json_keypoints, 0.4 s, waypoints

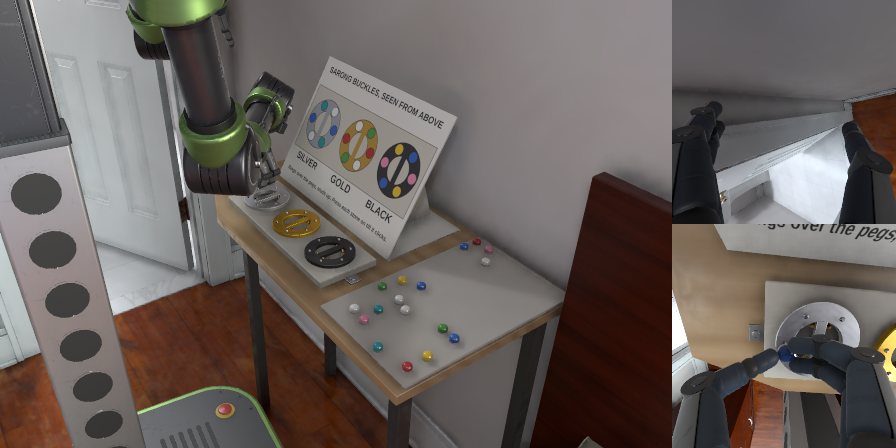R 315 224 41, 0 0 -100, 30 -95 0, 9, tips 0 -14 130, 12 12 130, -12 12 130. L 452 762 259, 41 63 -66, -16 -66 -73, 126, tips 0 75 145, 12 -74 147, -12 -74 147. Base. Camera -102 -991 749, 38 75 -54, 89 -45 -1
{"right": {"points": [314.3, 223.8, 160.9, 310.4, 237.3, 40.8, 319.0, 209.8, 40.9], "thumb": [0.0, -13.8, 129.6], "index": [11.5, 12.2, 129.9], "middle": [-11.5, 12.0, 130.5]}, "left": {"points": [401.8, 686.5, 338.6, 439.8, 713.1, 206.0, 463.5, 810.0, 312.7], "thumb": [0.0, 75.2, 145.4], "index": [11.5, -74.1, 146.5], "middle": [-11.5, -74.1, 146.5]}, "base": [0.0, 0.0, 0.000]}

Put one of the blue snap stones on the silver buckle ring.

{"right": {"points": [315.1, 226.0, 146.1, 311.8, 237.8, 26.1, 319.3, 213.6, 26.2], "thumb": [0.0, -11.4, 128.2], "index": [11.5, 10.4, 128.7], "middle": [-11.5, 12.3, 130.4]}, "left": {"points": [402.1, 685.4, 338.9, 440.0, 712.7, 206.4, 463.7, 809.1, 313.6]}, "base": [0.3, 0.2, 0.000]}
